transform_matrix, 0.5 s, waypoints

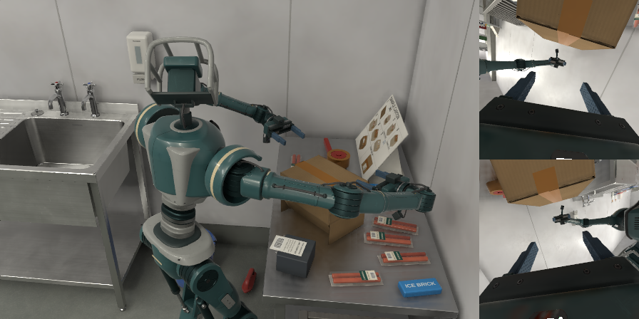R 500 -375 301, 7 99 -14, -100 7 -1, 88. L 524 10 292, -8 -99 -14, 100 -7 -2, 88. Base. Camera -665 -1110 1174, 54 66 -52, 77 -64 -2
right matrix: -0.001 -0.997 0.072 0.500 -0.137 0.072 0.988 -0.375 -0.991 -0.009 -0.137 0.301; gripper: 0.088
left matrix: -0.009 0.997 -0.076 0.524 0.137 -0.074 -0.988 0.010 -0.991 -0.020 -0.135 0.292; gripper: 0.088
base: 0.000 0.000 0.000

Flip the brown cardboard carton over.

right matrix: 0.000 -0.998 0.064 0.503 -0.137 0.063 0.989 -0.363 -0.991 -0.009 -0.137 0.171
left matrix: -0.011 0.998 -0.067 0.519 0.136 -0.065 -0.988 0.014 -0.991 -0.020 -0.135 0.165
